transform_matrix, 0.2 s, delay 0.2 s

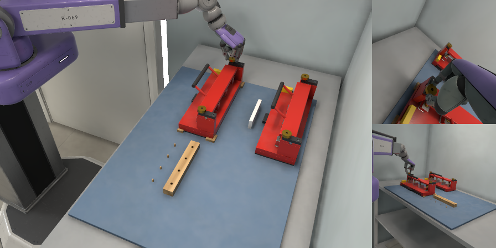R 605 467 128, -2 1 -100, 100 8 -2, 2, tips 14 32 121, 15 65 122, 7 33 76, -8 29 69, -16 30 59. Base. Camera 944 -554 820, -33 64 -69, 89 46 0
matrix: -0.080 0.997 -0.017 0.605 0.997 0.080 0.011 0.467 0.012 -0.016 -1.000 0.128; gripper: 0.002; thumb: 0.014 0.032 0.121; index: 0.015 0.065 0.122; middle: 0.007 0.033 0.076; ring: -0.008 0.029 0.069; little: -0.016 0.030 0.059
base: 0.000 0.000 0.000

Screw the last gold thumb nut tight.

matrix: 0.737 0.676 -0.010 0.605 0.676 -0.737 0.008 0.469 -0.002 -0.013 -1.000 0.128; gripper: 0.000; thumb: 0.018 0.044 0.117; index: 0.017 0.052 0.119; middle: 0.007 0.032 0.071; ring: -0.008 0.028 0.065; little: -0.016 0.031 0.057
